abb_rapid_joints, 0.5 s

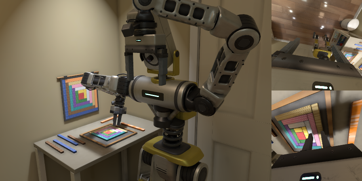R joints 107 84 101 97 -89 -77 -91, -142 -535 48, 25 0 -97, -97 -1 -25, 28. L joints 159 31 -124 86 -36 105 -137, 358 184 510, 0 0 -100, 0 -100 0, 110. Torso joints 471. Base. Camera 850 624 628, -70 -68 -22, -69 72 -3
T_ROB_R: MoveAbsJ [106.8,84.0,100.9,96.8,-88.8,-76.8,-91.3], vmax, fine, tool0;
T_ROB_R: g_MoveTo 27.6;
T_ROB_L: MoveAbsJ [159.5,31.4,-124.3,85.6,-35.9,105.4,-136.5], vmax, fine, tool0;
T_ROB_L: g_MoveTo 110.0;
Set_torso [471.0];
Set_base [0.0,0.0,0.0];

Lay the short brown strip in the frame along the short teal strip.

T_ROB_R: MoveAbsJ [106.9,60.1,107.8,105.1,-87.6,-64.2,-75.4], vmax, fine, tool0;
T_ROB_L: MoveAbsJ [159.6,31.4,-124.2,85.5,-35.8,105.6,-136.6], vmax, fine, tool0;
Set_torso [470.1];
